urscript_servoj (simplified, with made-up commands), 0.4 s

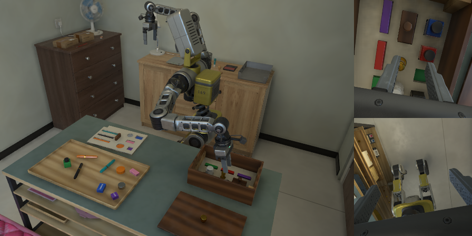R joints 156 15 -126 72 -29 103 -137, 390 -103 1246, 0 0 -100, 0 -100 0, 110. L joints 117 102 54 87 98 85 -6, -365 499 932, -26 1 -96, 0 100 1, 40. Torso joints 358. Base. Camera -554 1466 1747, 36 -78 -51, -90 -44 4
right: servoj([2.7164, 0.2632, -2.1942, 1.2528, -0.5084, 1.8019, -2.3918])
right: rq_move(0)
left: servoj([2.0390, 1.7811, 0.9352, 1.5116, 1.7132, 1.4748, -0.1079])
left: rq_move(163)
set_torso([0.358])
set_base([0.000, 0.000, 0.0000])

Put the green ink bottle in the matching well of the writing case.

left: servoj([2.1083, 1.4265, 0.9736, 1.7624, 1.5707, 1.3726, -0.3097])
